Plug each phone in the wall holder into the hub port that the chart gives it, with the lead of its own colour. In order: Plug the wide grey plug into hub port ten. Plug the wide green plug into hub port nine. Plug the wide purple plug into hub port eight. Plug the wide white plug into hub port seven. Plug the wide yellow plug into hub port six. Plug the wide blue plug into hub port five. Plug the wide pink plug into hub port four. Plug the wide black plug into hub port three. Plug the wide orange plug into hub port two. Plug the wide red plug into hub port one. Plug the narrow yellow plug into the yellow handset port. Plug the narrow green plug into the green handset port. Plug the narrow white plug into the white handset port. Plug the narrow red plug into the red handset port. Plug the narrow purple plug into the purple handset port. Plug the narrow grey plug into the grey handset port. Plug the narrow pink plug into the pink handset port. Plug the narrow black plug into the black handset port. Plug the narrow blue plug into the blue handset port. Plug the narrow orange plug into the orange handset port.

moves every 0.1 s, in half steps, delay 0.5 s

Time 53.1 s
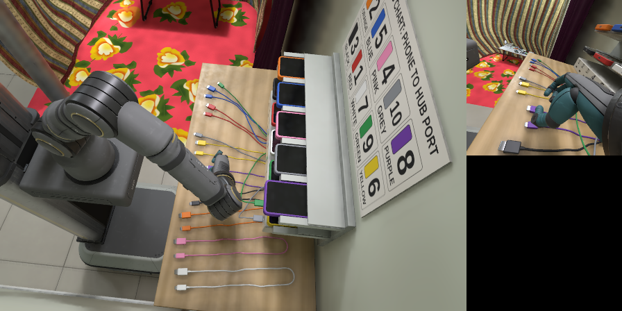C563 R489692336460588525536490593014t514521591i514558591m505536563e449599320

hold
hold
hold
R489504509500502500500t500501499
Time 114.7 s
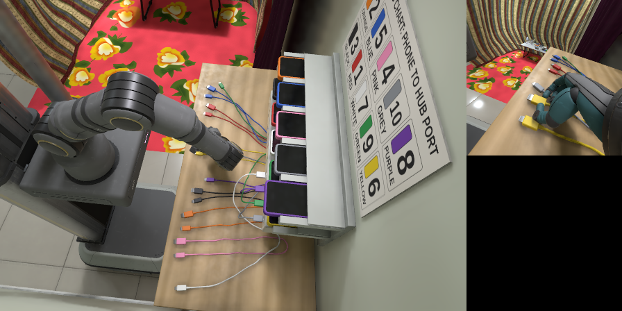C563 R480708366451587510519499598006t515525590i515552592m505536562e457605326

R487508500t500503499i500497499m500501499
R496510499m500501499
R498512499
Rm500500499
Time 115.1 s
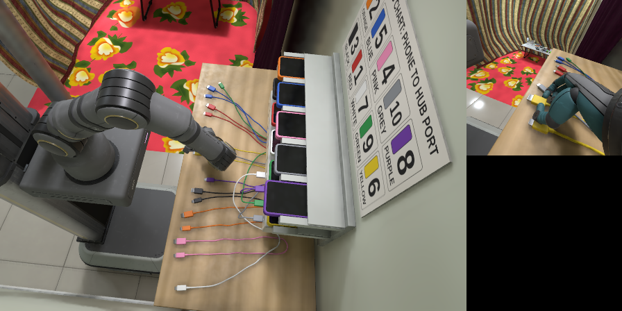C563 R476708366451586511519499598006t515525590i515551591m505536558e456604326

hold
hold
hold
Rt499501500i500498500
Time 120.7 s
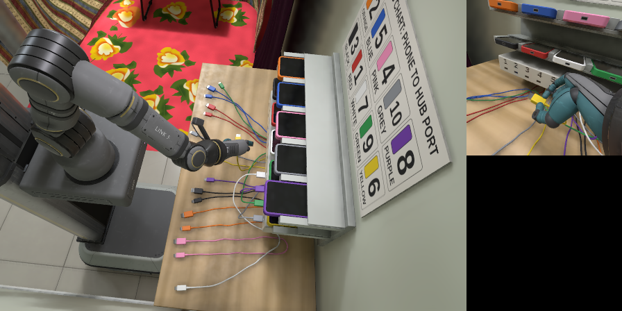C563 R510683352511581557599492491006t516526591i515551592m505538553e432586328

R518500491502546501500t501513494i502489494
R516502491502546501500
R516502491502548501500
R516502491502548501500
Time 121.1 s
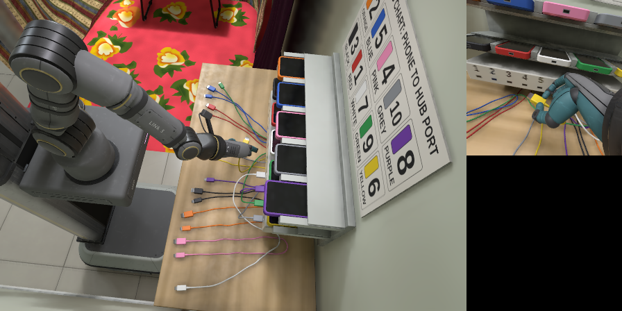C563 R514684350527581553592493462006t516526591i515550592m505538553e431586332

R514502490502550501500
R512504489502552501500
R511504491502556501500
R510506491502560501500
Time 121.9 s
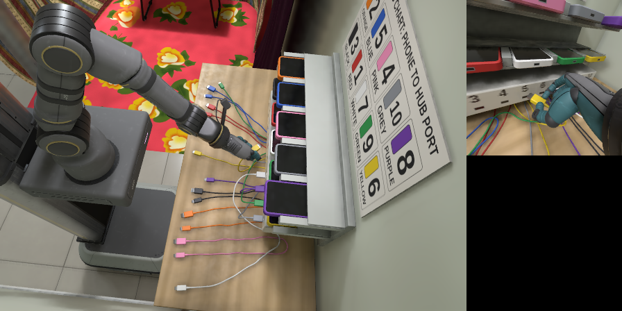C563 R520684346551580533560495420005t516526591i515550592m505538553e434587342

R482516490504566501500
R482520490502558501500
R498528489502540501500
R515532488t500508496i502492496
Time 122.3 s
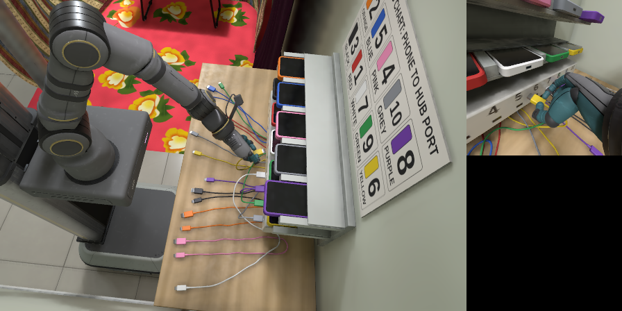C563 R522685344559579515529497404005t516527591i515550592m505538553e437589348

R520524490500508500500t499505497i501495497
hold
hold
R501500498
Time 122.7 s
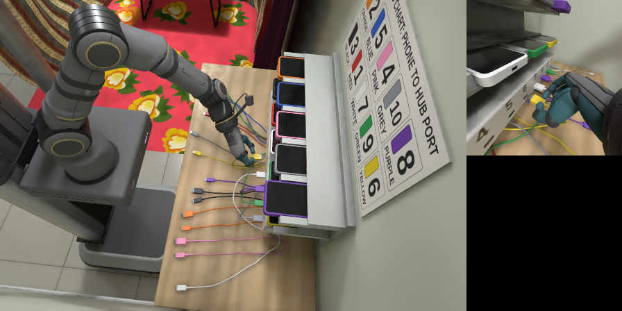C563 R520687342561579493491499400005t516526591i515550592m505538553e443594352

hold
hold
R482494502
R466490505500496500500
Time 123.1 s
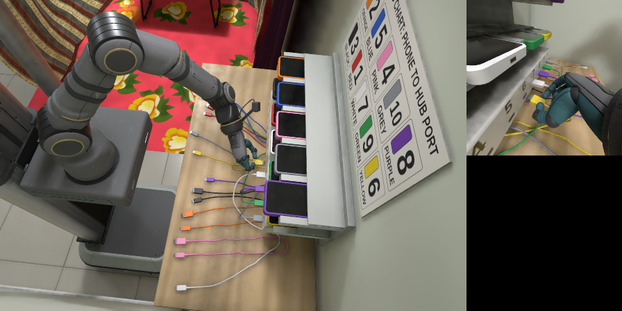C563 R522691340560579488481499402006t516526591i515550591m505538553e448598353

R463490510500480500500
R473494512499464502500t501507497
R491502514499448502500
R503506516497440503500t501506498
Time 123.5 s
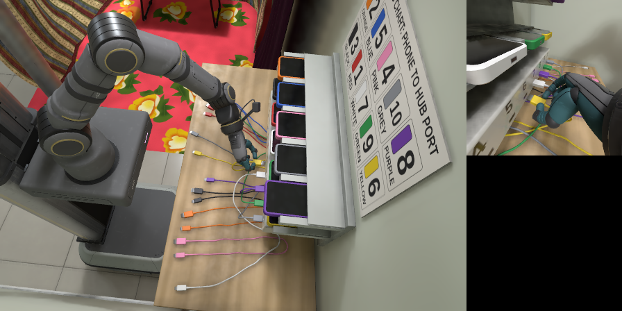C563 R522691340560579488482499402006t515526591i515550591m505538553e448598353

R507510517497436503500
R505510516497436503500
R501510515499438504500t500507497i501494497
R497508514499438502500t500508496i501493496
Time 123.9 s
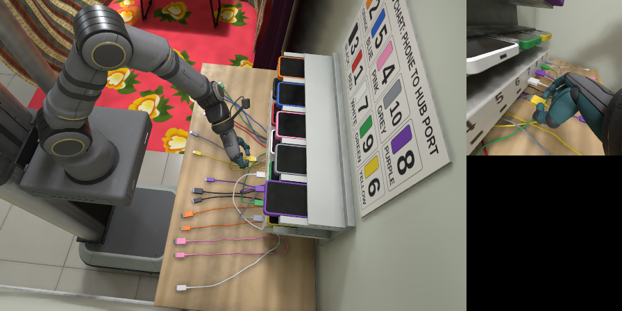C563 R517690343561579495494498400006t515526591i515550591m505538553e444594352

R495506515497442501500t500509496i501492496
R493506514497444501500t501511495i502491495
R492506516497446501500t501512494i502490495
R491504514497446501500t501511495i502491496
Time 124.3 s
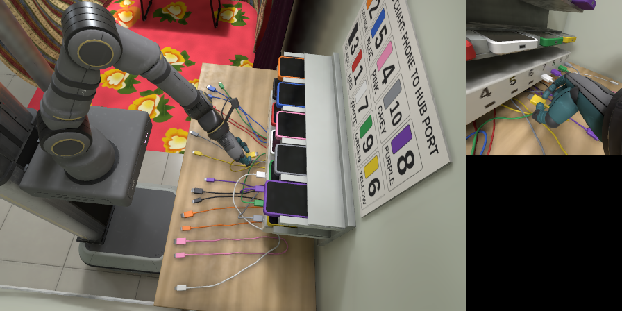C563 R517692346558580515530497405006t516526591i515550591m505538553e440592350

R490504516497446501500t501512494i502490495
R489502513497446501500i502489494
R488502515499446502500t501510495i501491495
R488500515499448502500t501511494i501490494
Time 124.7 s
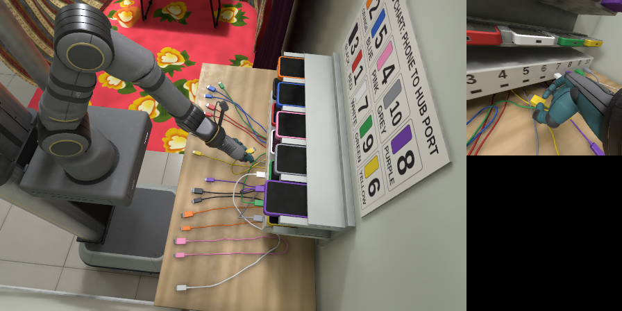C563 R517693349549581532559496419006t515526591i515550591m505538553e439590347

R488500515497448501500t502512494i501489494
R488500517497446501500
R486500516497446501500
R486500516498444499500
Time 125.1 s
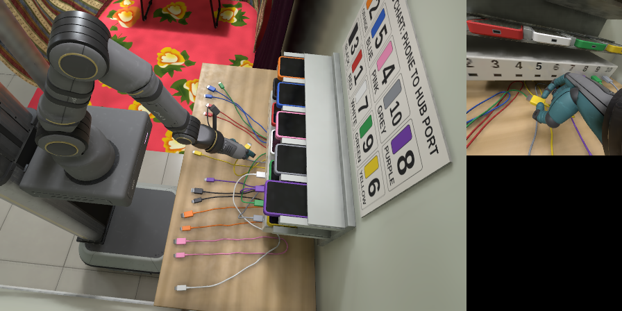C563 R515694353537582544581495441005t515526591i516550592m505538553e439589341

R485500518500444500500
R485500520500444500500
R484500522497442501500
R482500521497440501500
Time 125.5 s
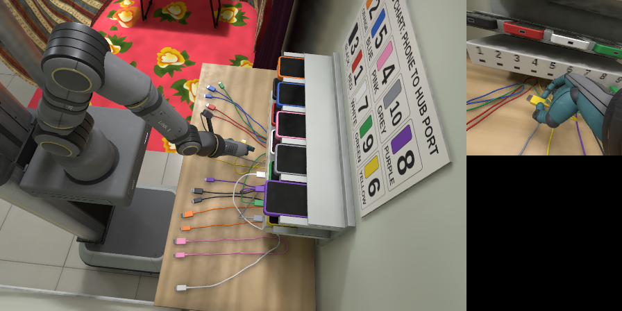C563 R512694356522583551594495468005t516526591i516550592m505538553e439589335

R480500523497438501500
R477502524497436501500
R476504526496434501500
R474508527496434501500t502511495i501491495
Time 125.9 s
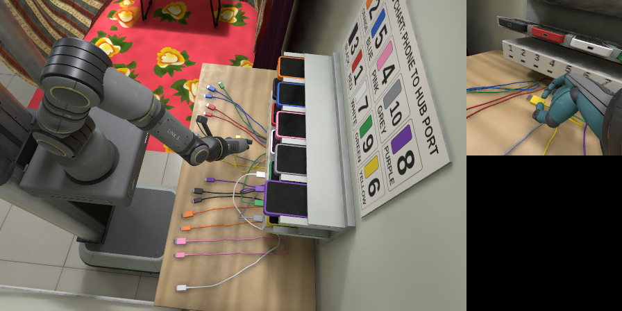C563 R509694359505584555600495498005t516526591i516550592m505538553e440591328

R474510527496434501500t501507497i500494497
R472514526496434501500t501506497i500495497
R470522526496434501500
R470530526496436501500
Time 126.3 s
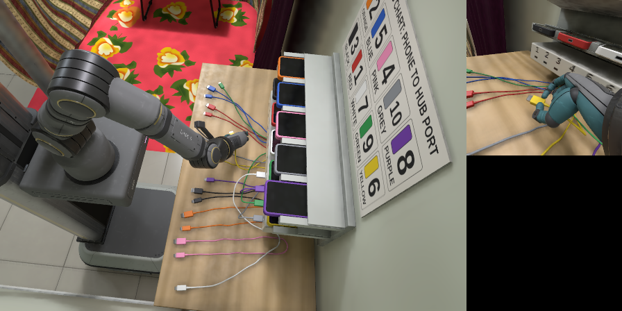C563 R505694363486584552594496533005t516526591i516550592m505538553e443593325

R471546524496450499500
R472558520498466499500
R479560512500482500500
R489550507
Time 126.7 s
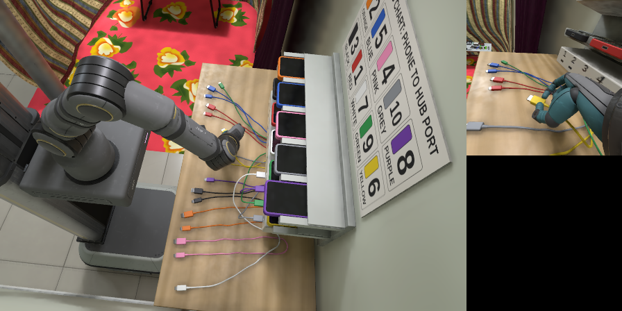C563 R500696368468586540575497566005t516526591i515550592m505538553e448597325

R495530502
hold
hold
Rt500508496i501494498
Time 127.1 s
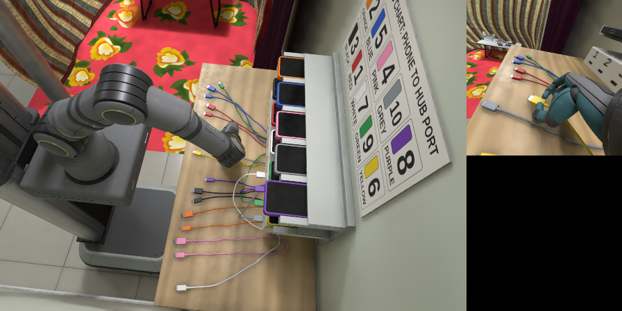C563 R495704371459586529554498584005t516526591i515550592m505538553e455603328

Rt500510496i501493498
Rt500511495
Rt500512495i501491497
Rt500513494i501490496
hold
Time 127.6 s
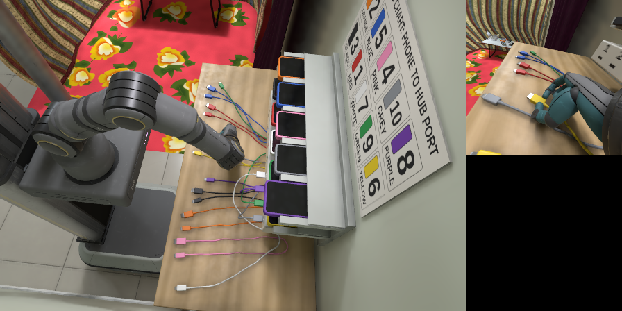C563 R494708372458586528553498585006t517525591i516550590m505538553e458606327

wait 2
Rt500507497i501495498
Rt500501500i500499500
Rt500499500i500501500
Rt500498500i500502500
Rt500497500i500503500
R501502498t499496501i499503500
Rt499495500i499504500
Rt499497500
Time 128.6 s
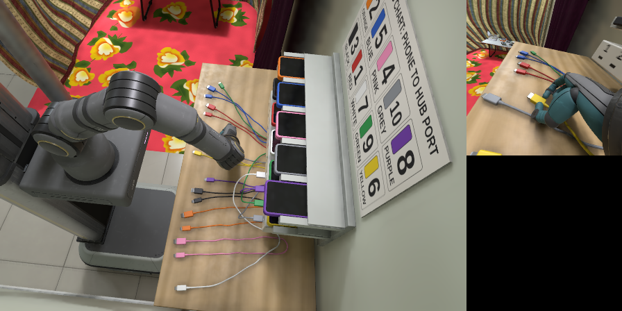C563 R494708372458586528552498585006t517525590i515550590m505538553e458606327

Rt499499500m500499502
Rt499501500i500502501m500499505
Rt498501500m500498506
Rm500499506
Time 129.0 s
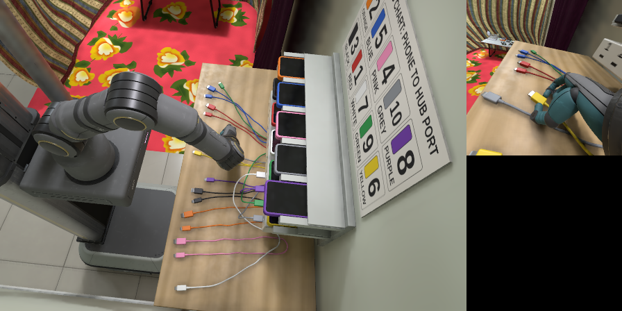C563 R494709372458586528553498585010t517522591i515553590m505538553e458607327

R500496500m500500505
R500492500
R500486500
R501480498
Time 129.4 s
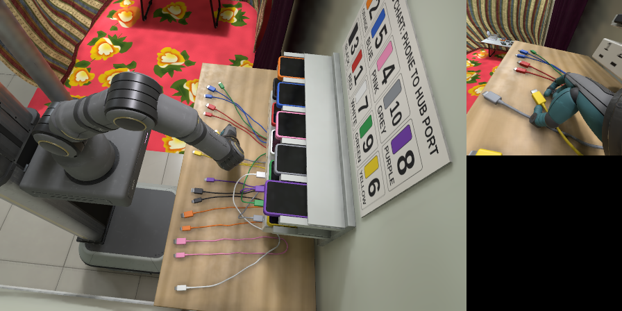C563 R494709372458586528553498585014t516520591i514556590m505537555e458607327

R503468492
R510454482
R512460477
R513482475
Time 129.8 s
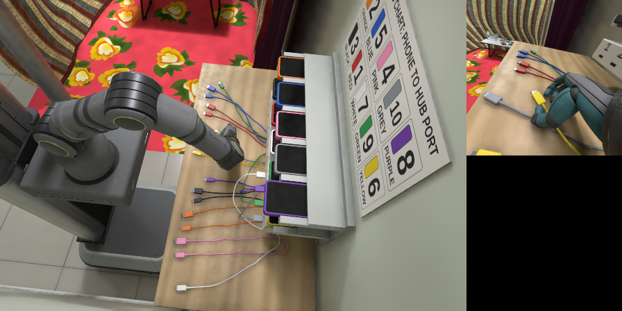C563 R494709372458586528553498585014t515520591i515557591m505536561e458606327

R508502482
R506508489
hold
hold
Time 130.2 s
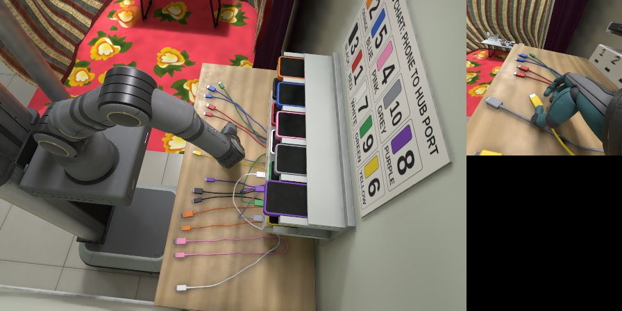C563 R495704371458586528553498585014t515520591i515557591m505536562e456604328

hold
R500500500
hold
hold
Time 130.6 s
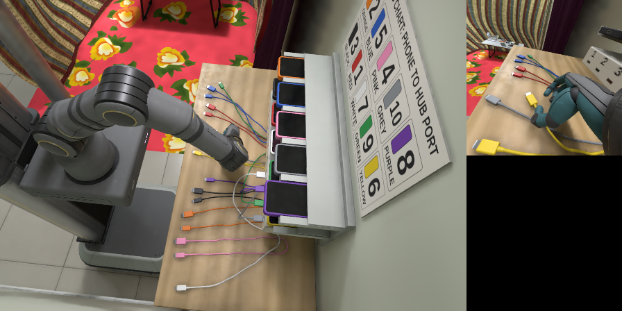C563 R496702368458586528553498585014t515520591i515557591m505536562e455603327

R497502503500512500500
R493502508500522500500
R492504512500534500500
R491504514500540500500
R490506511500544500500
R490504509500546500500
R492506506500544500500
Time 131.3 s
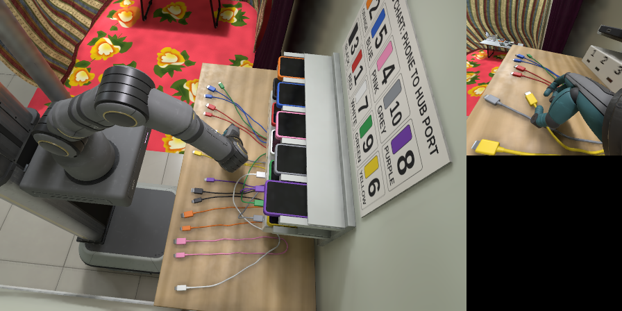C563 R496703368459586529555498583014t515520591i515557591m505536562e455603327

R492506506500542500500e481486483
R495508502498540499500
R495506502498536499500
R496508501500534500500
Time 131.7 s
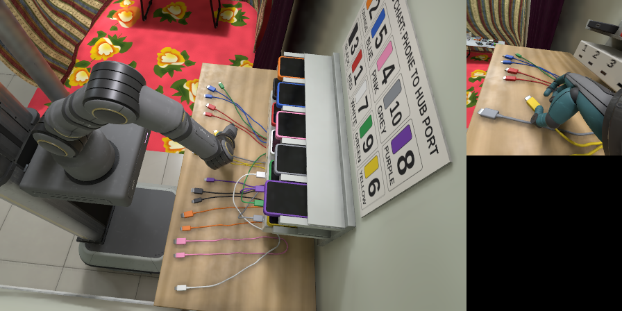C563 R495704371466586538573498569014t515520591i515557591m505536562e452600326

R496508501500530500500
R497514501500522500500
R497520503500514500500
R497524501500508500500
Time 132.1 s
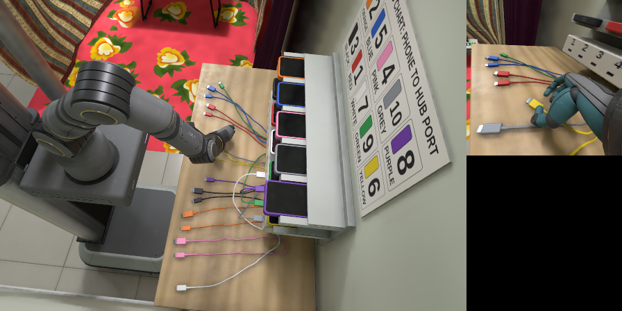C563 R494705372477587544587498549014t515520591i515557591m505536562e449598324

R497520501
R500514500
hold
hold
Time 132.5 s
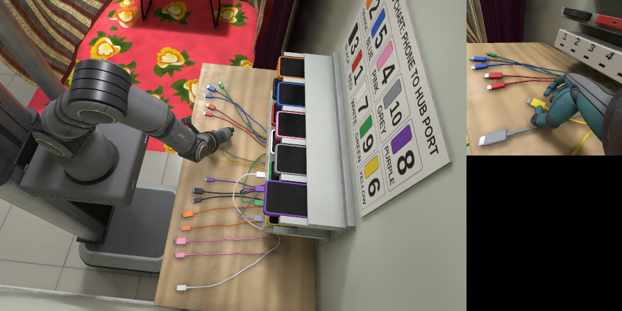C563 R494707373484587547594498535014t515520591i515557591m505536562e448597324

Rt498500501
Ri499501501
hold
hold
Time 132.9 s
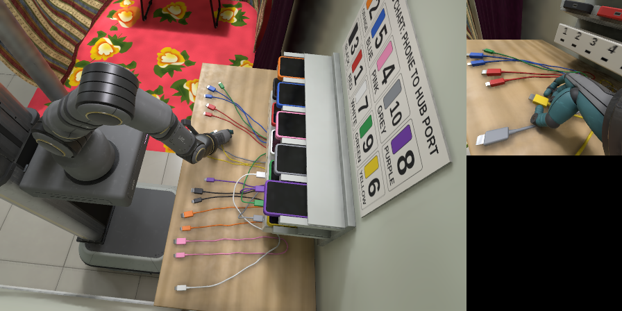C563 R494709373485587548595498532014t515521590i515557591m505536562e450599325

Rt499505500i500495500
hold
R502502501
R502498501i500495500
R502492501i500496500
R500488500t499498500i500499500
R501480498t500503499i501496498
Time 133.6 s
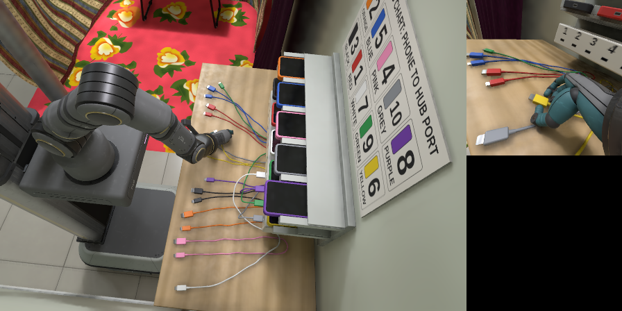C563 R494709373485587548595499532013t515521590i514557591m505536562e450599325

R501476498t500506497i501493496m500500497
R501474498t501506498i501495498
R500474500i501495498
R500482500m500500497
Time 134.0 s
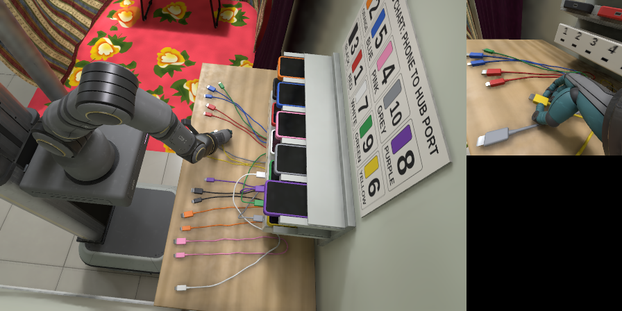C563 R494709373485587548595499532007t515525590i515552592m505536562e450599325

hold
Rm500500497
R501498498
Rm500500497
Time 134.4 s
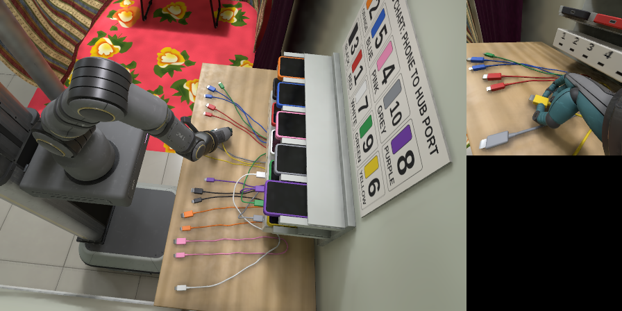C563 R494706373485587548595498532006t514525590i515551591m506536560e447596325

hold
hold
hold
R506478500m500501499
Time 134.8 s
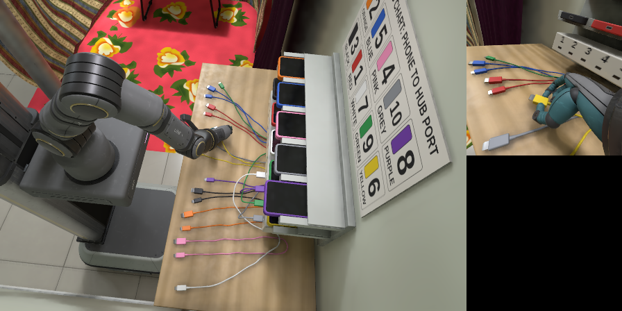C563 R494704373485587548595498532006t515525590i515551591m506537556e445595325

R517456500500504500500
R539438498503520499500
R558436497505538498500
R568446494506552496500
R563458490506558494500
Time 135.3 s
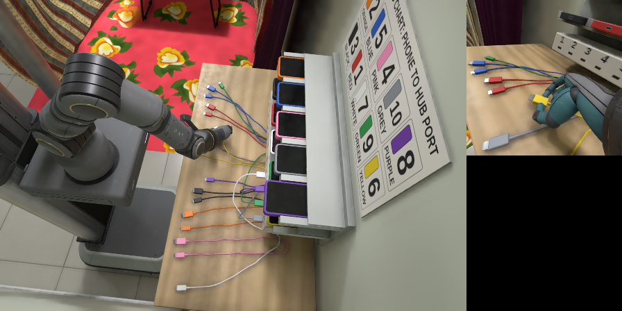C563 R494703373485587548595498532006t515525590i515551591m506537554e445595325

R550468483506558494500t500505498i501494497
R539476480504558495500t500506498i501493497
R529480476504556495500t500507497i501492496
R523484476504556495500t500508496i502491495
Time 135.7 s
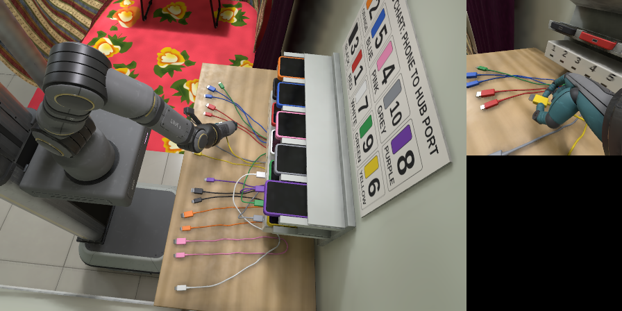C563 R499695373490586550597498524006t515525590i515551591m506538553e440591327

R517486474504554495500t500510496i502490495
R514486473503554497500t500511495i502489494
R512488472501554496500t501511495
R510488472501556496500
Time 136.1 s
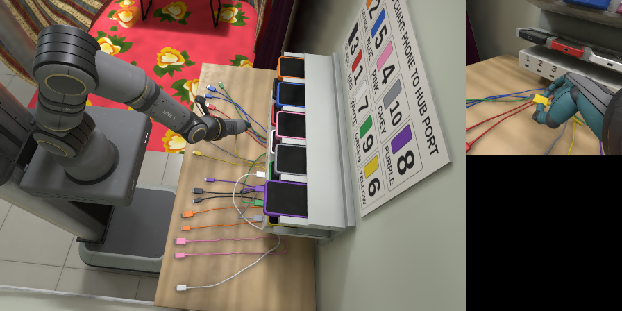C563 R509689371509584553599494491006t515525590i515551591m506538553e436588333

R508490471503558499500
R509490469503560499500
R507490467504562499500
R507490467504566499500
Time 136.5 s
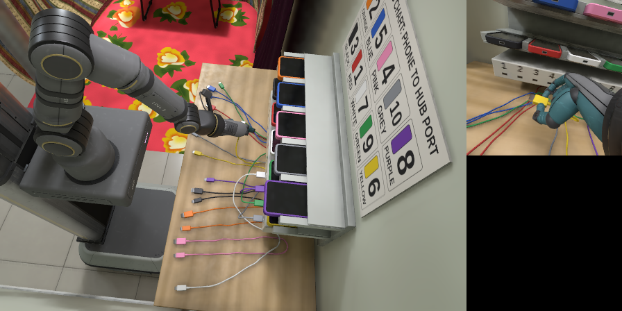C563 R513687367528583549592493461006t514525590i515550592m506538553e433586339

R506490464504570499500
R504492463504572499500
R503496461506572500500
R501500460506572500500
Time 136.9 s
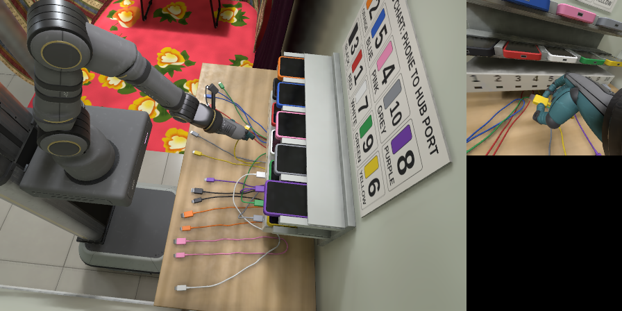C563 R515684362543581539575492434006t514525590i515550591m506538553e431586344

R500506458506572500500
R499514455506570500500t501509496i502491495m500500499
R504528453506562500500t501508496i502493496
R513540451505552498500t501507497i501494497
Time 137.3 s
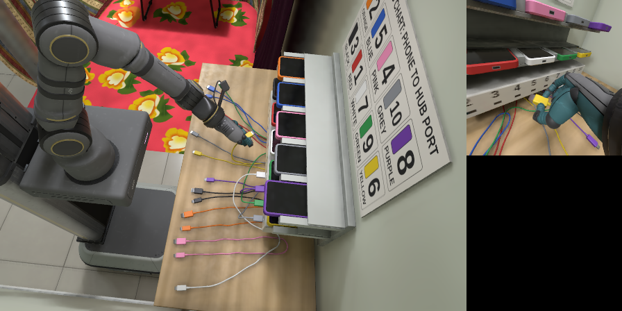C563 R516683356556580522544494411006t514525590i515550591m506538553e432587347

R524544460503532499500t500504498i500496498
R533540473
R526526486500506500500
Rt501504498
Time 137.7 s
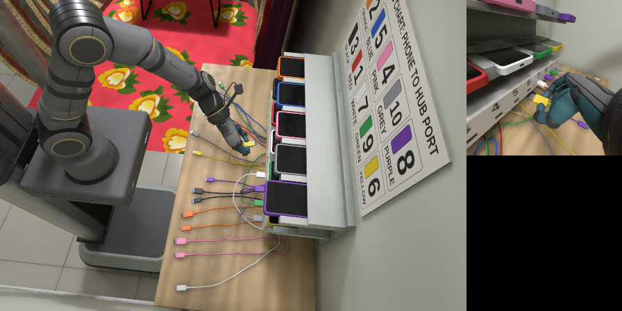C563 R516683348561579501505498400006t514525590i515550591m506538553e438590350

R505504498
hold
hold
R505500498
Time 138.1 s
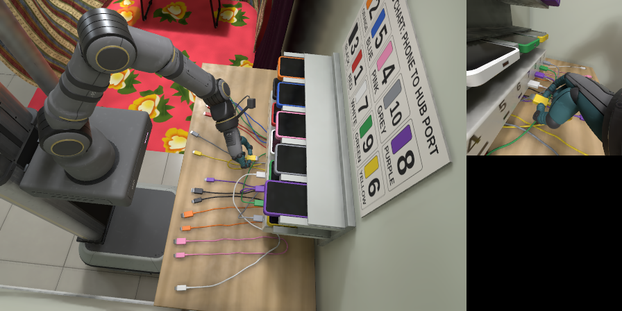C563 R519690341560579489482500402006t514525590i515550591m506538552e446596352

R511500498
R514500496
R515502499
hold
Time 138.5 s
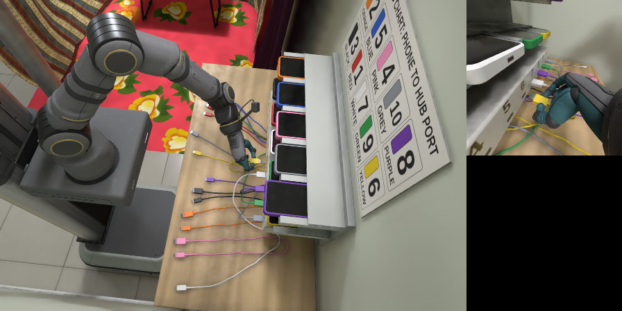C563 R521692341560579488481500402006t515525590i515550591m506538552e448598352

hold
hold
R501498498
hold
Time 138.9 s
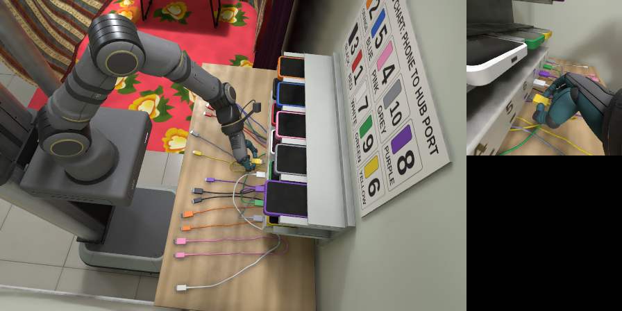C563 R522692340560579488481499402006t515525590i515550591m506538552e449598352

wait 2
R502498501
R504498499
R506498500
R507498498
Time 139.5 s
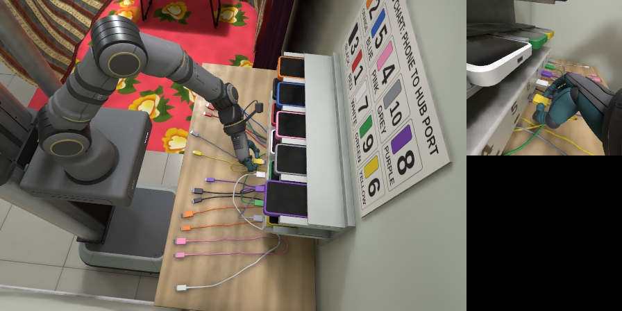C563 R524692340560579488481500402006t515525590i515551591m506538552e449599352

R507498498
R508498496
R506498494t499505498i501493497
R506498496t500506497i502492496
Rt501507497i502491495
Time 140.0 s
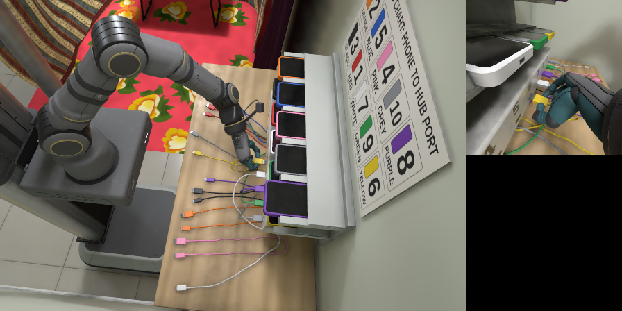C563 R524692341560579488481499402006t515525590i515551591m506538552e449599352

Rt501508497i502490495
Rt502510496i502489494
Ri502488494
hold
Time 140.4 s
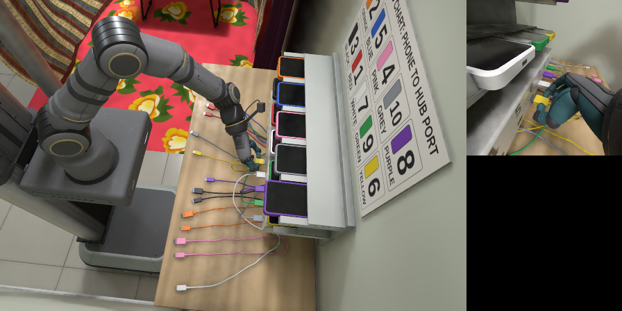C563 R525691340560579488481500402006t514526590i515551592m506538552e450599352

hold
R504500499t502515493i501484490
Rt503517492i502483489
R508500501t503518491i502482488
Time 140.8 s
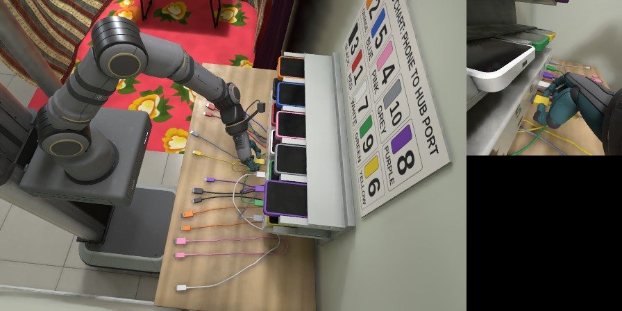C563 R525691340560579488481500402006t514526590i516551592m506538552e450599352

R513500500
R513500498
R516500497
R516500497
R518500498
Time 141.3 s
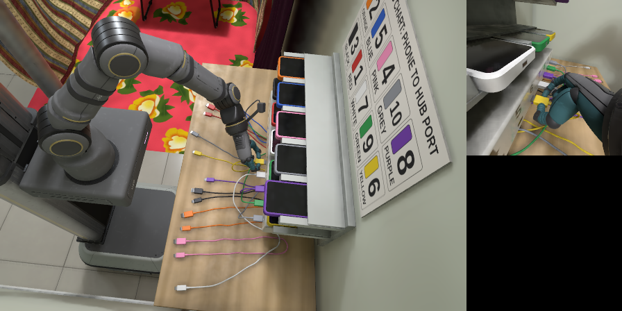C563 R525691340560579488481500402006t514526590i516551592m506538552e450599352

hold
hold
R511502499
hold
